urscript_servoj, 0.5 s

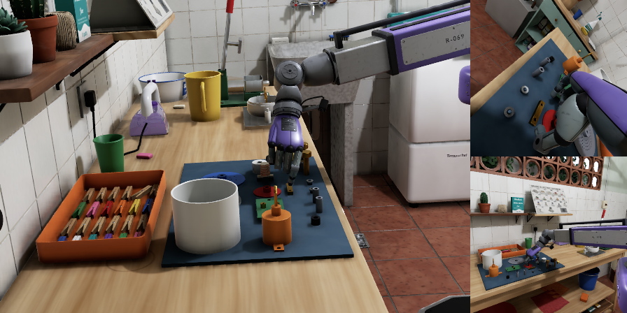R joints 22 80 107 38 -70 -94, 657 -123 42, 12 -7 -99, 52 86 0, 35, tips 15 10 113, 15 85 114, 6 36 87, -9 32 78, -18 32 70. Torso joints 687. Base. Camera 1371 894 513, -47 -82 -32, -86 51 -6
servoj([0.3761, 1.3922, 0.107, 0.6619, -1.2153, -1.6348])
rq_move(158)
set_thumb([0.015, 0.010, 0.113])
set_index([0.015, 0.085, 0.114])
set_middle([0.006, 0.036, 0.087])
set_ring([-0.009, 0.032, 0.078])
set_little([-0.018, 0.032, 0.070])
set_torso([0.687])
set_base([0.000, 0.000, 0.0000])

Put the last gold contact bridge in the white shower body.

servoj([0.3774, 1.3669, 0.109, 0.6662, -1.1915, -1.6451])
set_index([0.016, 0.085, 0.114])
set_ring([-0.009, 0.031, 0.078])
set_little([-0.018, 0.033, 0.071])
set_base([0.000, 0.000, 0.0003])
